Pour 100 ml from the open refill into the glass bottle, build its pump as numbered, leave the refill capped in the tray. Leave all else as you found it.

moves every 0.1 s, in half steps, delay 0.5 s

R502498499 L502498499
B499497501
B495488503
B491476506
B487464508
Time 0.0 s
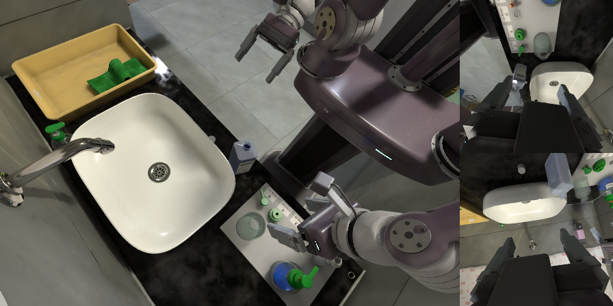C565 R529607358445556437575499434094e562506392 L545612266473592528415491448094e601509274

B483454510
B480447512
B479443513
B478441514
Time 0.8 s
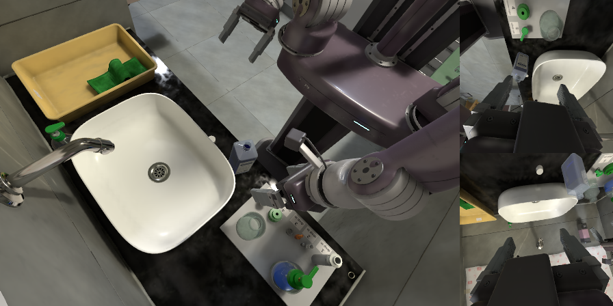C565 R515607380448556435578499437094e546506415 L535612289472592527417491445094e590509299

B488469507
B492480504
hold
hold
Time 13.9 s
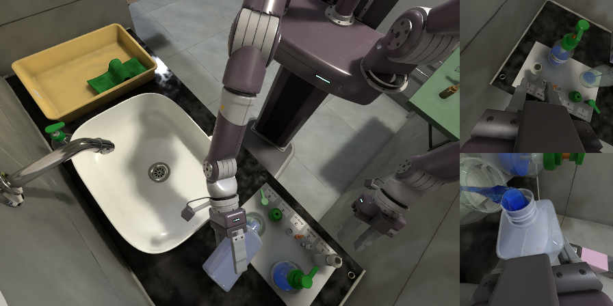C565 R519646244518543411537414466067e521571342 L595643254467577445414499551037e614530295

R501496504
hold
hold
hold
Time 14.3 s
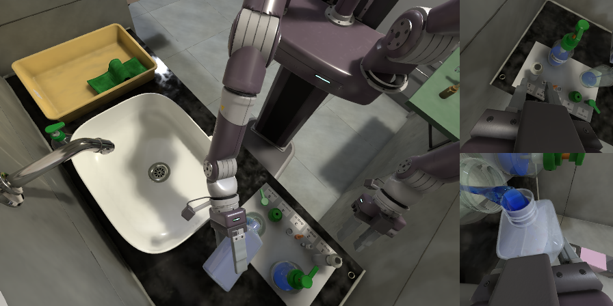C565 R519646244517542411537413467067e521571342 L595643254467577445414499551037e614530295

R500496503
hold
R501494504
hold
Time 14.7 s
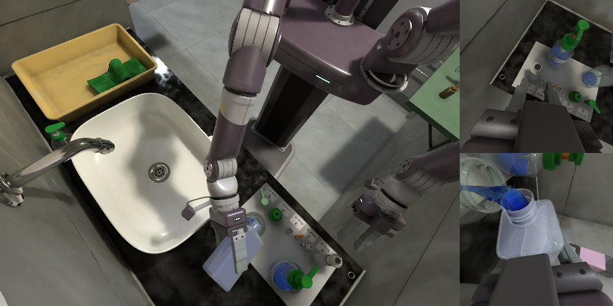C565 R519646244517542411537413467067e521571342 L595643254467577445414499551037e614530295

hold
hold
R500496503
hold
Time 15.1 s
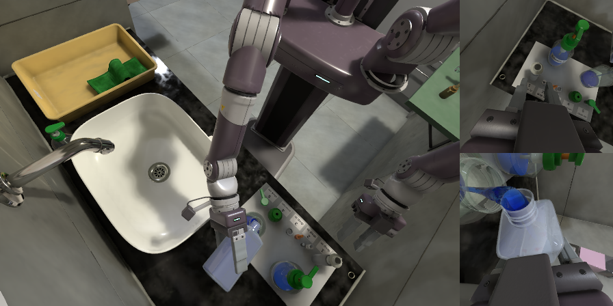C565 R519646244517542411537413467067e521571342 L595643254467577445414499551037e614530295

hold
hold
hold
hold
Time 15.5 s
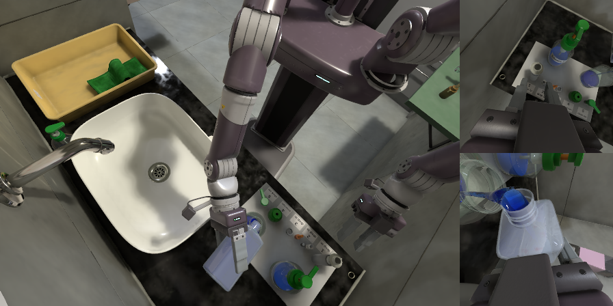C565 R519645244517542411537413467067e521571342 L595643254467577445414499551037e614530295

hold
hold
R500494503498500501500
hold
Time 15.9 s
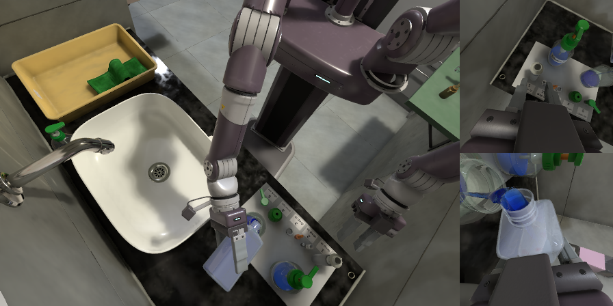C565 R519645244517542411537413467067e521571342 L595643254467577445414499551037e614530295

hold
hold
hold
hold
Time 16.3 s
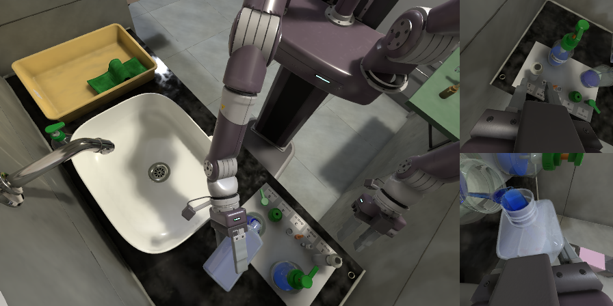C565 R519645244517542411538413467067e521571342 L595643254467577445414499551037e614530295

hold
hold
hold
hold
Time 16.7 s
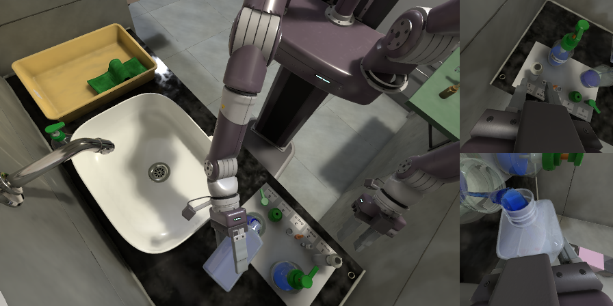C565 R519645244517541411538414467067e521571342 L595643254467577445414499551037e614530295

hold
hold
R501496504498500501500
R501494504497500502500
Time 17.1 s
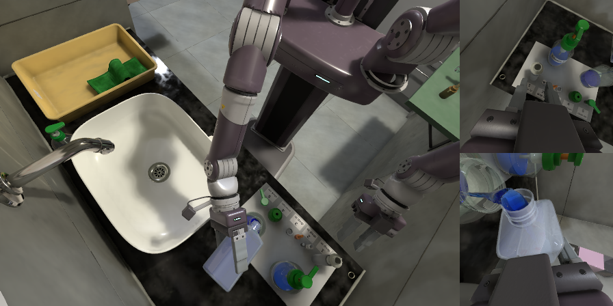C565 R519645244517541411538414467067e521571342 L595643254467577445414499551037e614530295

hold
hold
hold
hold
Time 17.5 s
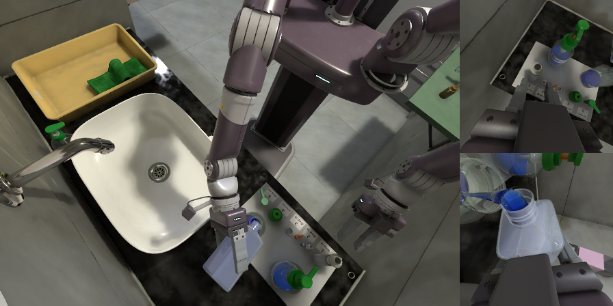C565 R519645244517541411538414467067e521571342 L595643254467577445414499551037e614530295

hold
hold
R500502503505500494500
R500510503513500488500
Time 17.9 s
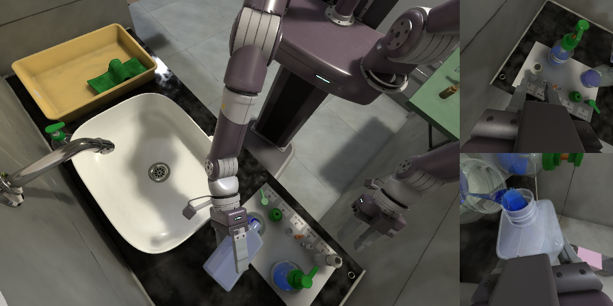C565 R519645244517541410539414468067e521571342 L595643254467577445414499551037e614530295

R500512503520500483500
R500510503520500483500
R498508504518500484500
R498504504515500487500
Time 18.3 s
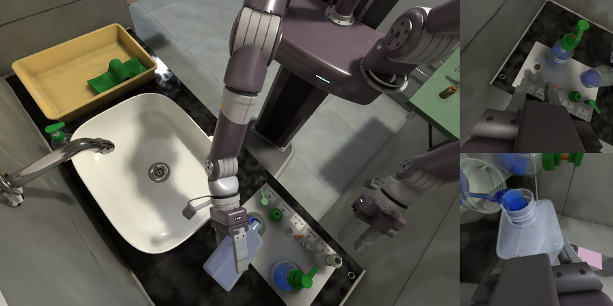C565 R519645244517541410538414468067e521571342 L595643254467577445414499551037e614530295

R498502504511500492500
R500502503508500494500
R500500503505500496500
R500496503502500496500
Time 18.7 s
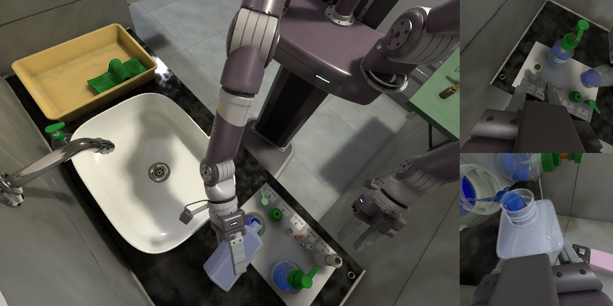C565 R520648244522550417528415456067e519571340 L595643254467577445414499551037e614530295

hold
hold
hold
hold
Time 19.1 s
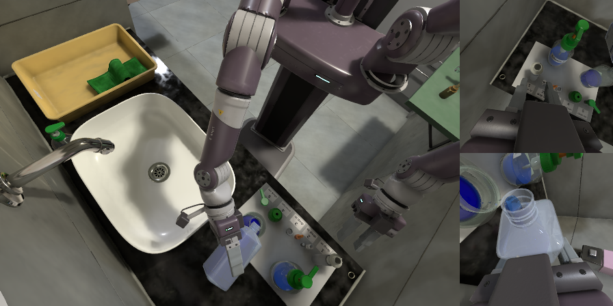C565 R519650244526556421523417449067e518571339 L595643254467577445414499551037e614530295

hold
hold
hold
hold
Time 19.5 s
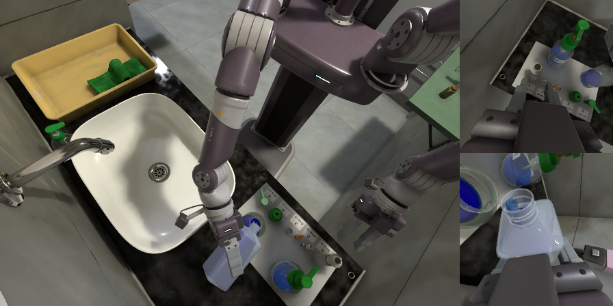C565 R519650244527556422521417448067e518571339 L595643254467577445414499551037e614530295

R499490498505500496500 L495500496
R495480496510502490500 L491502487
R498460504513508483500 L484508472499500498500
R509440519514516478500 L478512459
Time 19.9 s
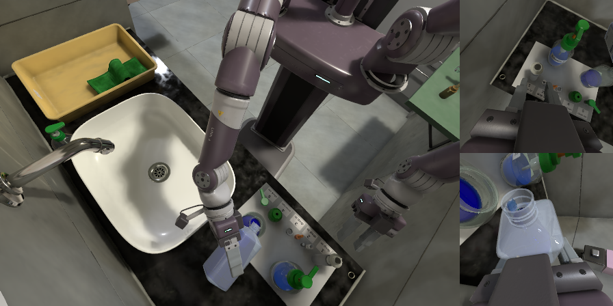C565 R519650244527556422521417448067e518571339 L595643254467577445414499551037e614530295

R519420533511524475500 L475512459
R528412546510530473500 L479510464
R532410554510532470500 L484506472
R531418559509534469500 L488504484500500500482
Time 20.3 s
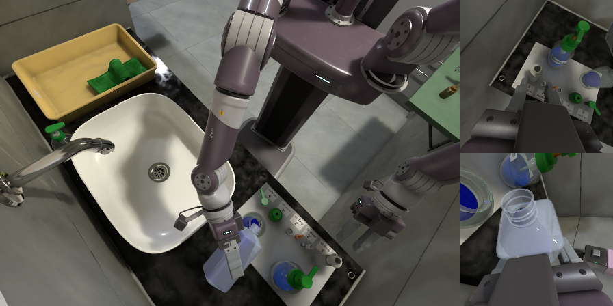C565 R519647243528559424517419444067e517567338 L593644251467577445414499551037e612532294

R526440570509534469500 L494500495
R523464582508536467500
R520486592508536467500 L498496501497500500497
R517500599508536467500
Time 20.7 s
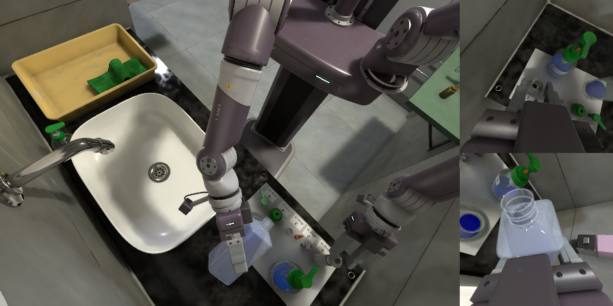C565 R523631250525560424489423437067e521544343 L588647242468577445414500551037e608536291

R514508601507536465500e514468527 Le500502500
R512510602505536466500 L501496502
R512514602504536468500 L501486502
R511520601503536466500 L501470502
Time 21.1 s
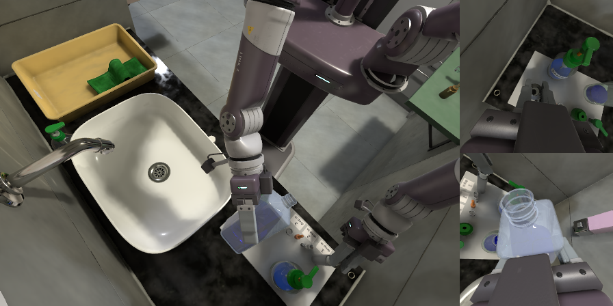C565 R529620266518559421455434440067e527529353 L587648240468577445414500551020e608537290

R506534594503536466500 L500442503
R501552586503536466500 L498418501
R492570575501534467500 L498402501
R486582562500532470500 L494398505
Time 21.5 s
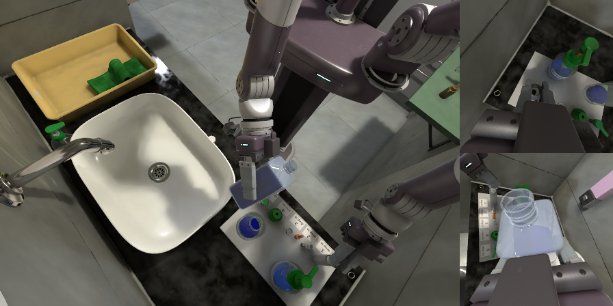C565 R532622287511559420426451454067e530523359 L587647240468577444414500551020e608536291

R483590555500530473500 L464418519
R483590552500528473500 L431444530
R484590546499524478500 L412466539502504499500
R489588535500518483500 L403478543
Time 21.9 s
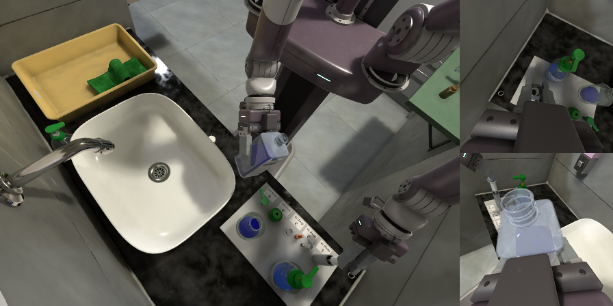C565 R533631305504558419406474476067e531531357 L587634240468576444414500550020e608522298

R496574522 L401484544500504500500
R498554511500502497500 L402486546
R499534506 L402484546501504502500
R501520504 L401486544
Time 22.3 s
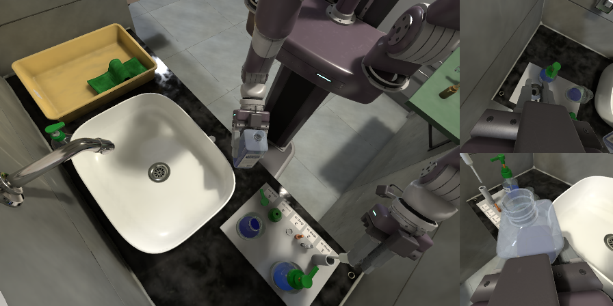C565 R530650316498557418400494498067e529553351 L577618244468576444414501551020e602512309

R502510503 L408492540498504501500
R501504502500500500517 L418498537
L441504528
L463506517
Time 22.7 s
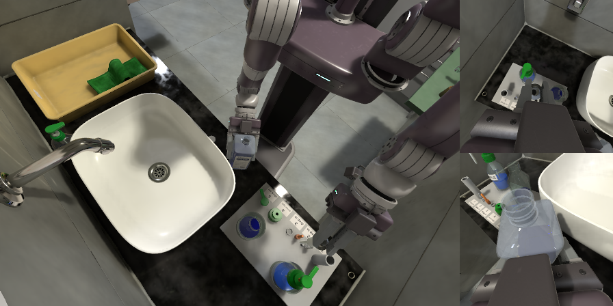C565 R529665319497557418400500504067e528567350 L556615254467577445415501552020e591510317

L484504509
hold
hold
hold
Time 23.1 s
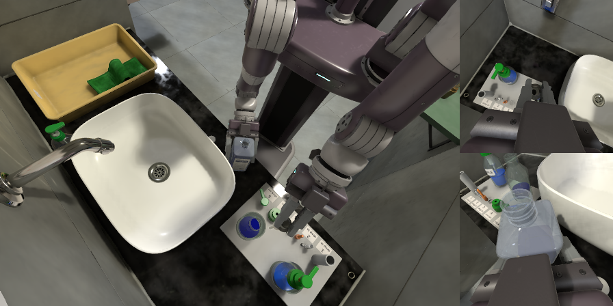C565 R529668320497557418400500504084e528568350 L538614262466576445416501554020e581511321

hold
R500488503 L498506504
R501472504 L497520507
R501450509 L497540507
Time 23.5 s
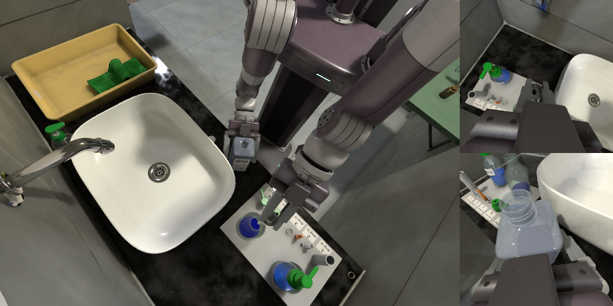C565 R529668320497557418400500504084e528568350 L534615263465576446416500554020e580512321

R501430512 L499558506
R499412508500502500500 L501566504
R498402501503506500500 L502566503
R498398494503510500500 L502560503
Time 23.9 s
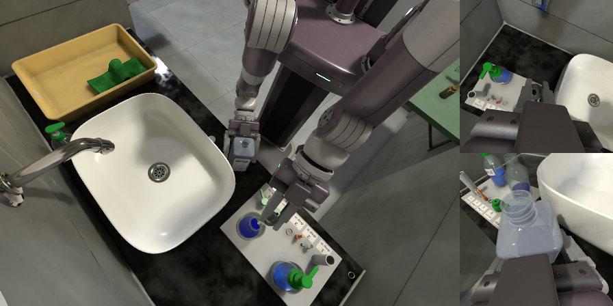C565 R529666320497557418400500504084e528566350 L534617263465576446416500554020e578514320

R495402484504512499500 L502554503
R490416463506518498500 L502544503
R486432446508524497504 L501536502
R483464436509530499500 L501526502
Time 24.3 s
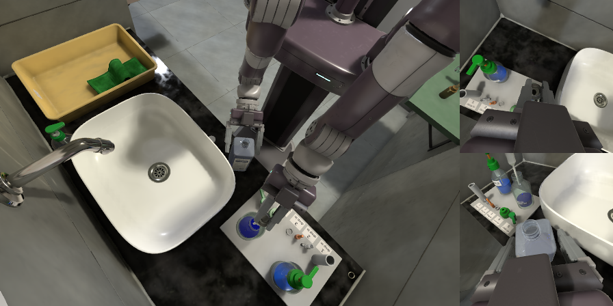C565 R529650322496558419400500505084e530547353 L534630264465577446416500554020e573524315

R483496436509530499500 L501516502
R490534453506524498500 L501508502
R494558472504518499500 L501504502500502500512
R496552488503512500500
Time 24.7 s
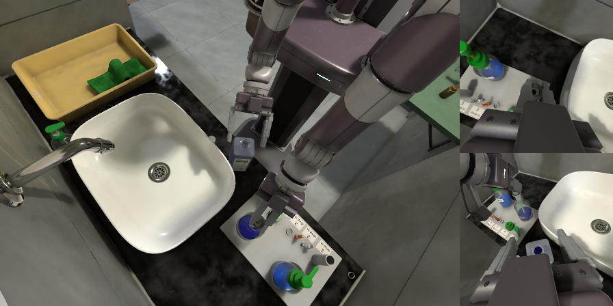C565 R527631316487561422401500516085e535525361 L534641264465576446416500554020e569532312

R498534497502508499500
R498516501
hold
hold
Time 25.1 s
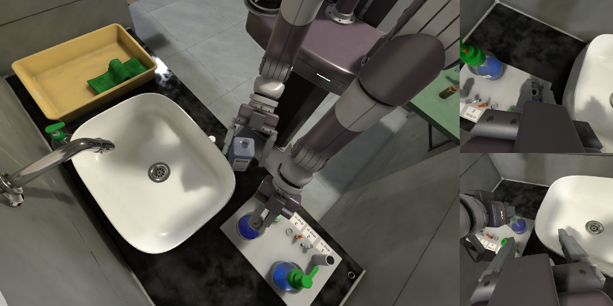C565 R524634304474566430406500535088e540529355 L534645264465576446416500554021e569535311

hold
L504488509
L511474515500500500489
L525452524
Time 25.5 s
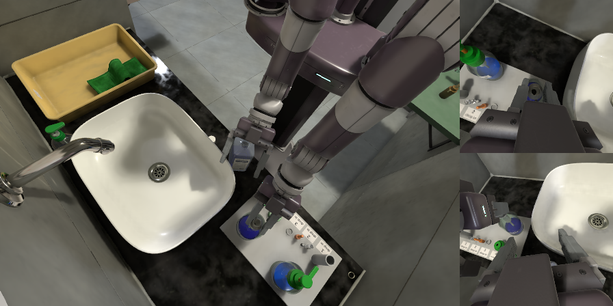C565 R523640303471567432408500540088e541533352 L534645264465576446416500555032e569535311

L542438527
L562434524498500501500
L578444515497502502500
L588476498497502502500
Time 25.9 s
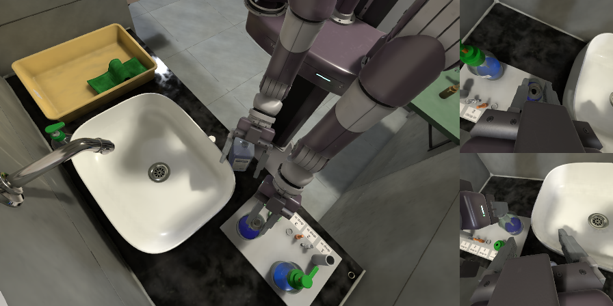C565 R523640302471567432408500540088e541533352 L535643265465576446417500555032e570532312

L593512482
L595534471498502501500
L590540467497502502500
L580552467
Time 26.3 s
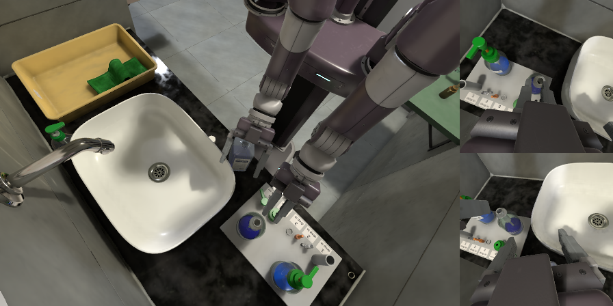C565 R523640303471567432408500540088e541533352 L545630270464576445417500555021e581519316

L567564463496500501500
L549576459
L534582458498500501500
L524580468498500501500
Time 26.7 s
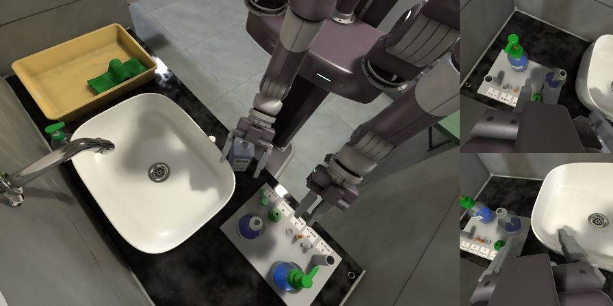C565 R523640302471567432408500540088e540533352 L565634265462574445418500557021e594524306

L516570478
L507550490
L502532499499500498500
L500516503
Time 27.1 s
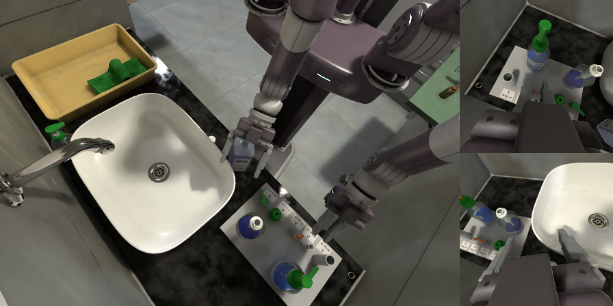C565 R523640303471567432408500540088e541533352 L578649256460573444418500558021e603541293

hold
hold
hold
L499508498
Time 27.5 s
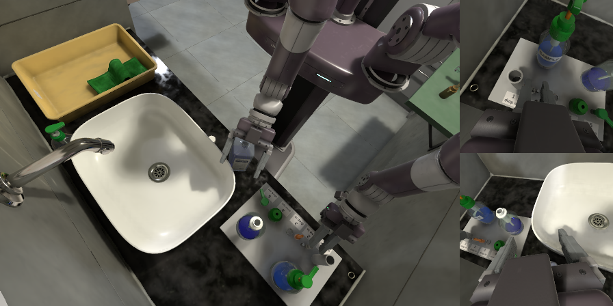C565 R523640302471567432408500540088e541533352 L581663251460572444418500558021e605553289

L499520496
L499524496
L500524500
hold
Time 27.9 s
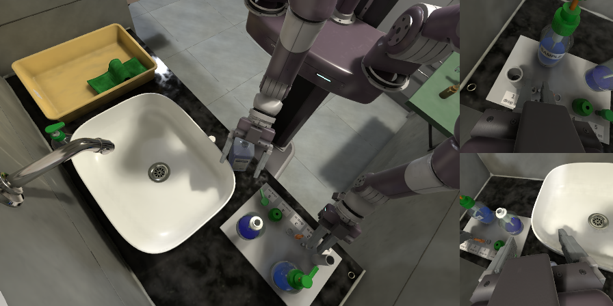C565 R523640303471567432408500540088e541533352 L581664251460572444418500558021e605554289

L500502503
hold
L500498503498500501490
hold
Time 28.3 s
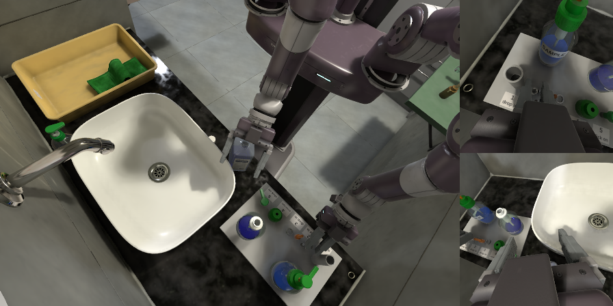C565 R523640302471567432408500540088e541533352 L581669250460572444418500558021e605559288

L500498503500500500500
L500498503500500500497
hold
hold
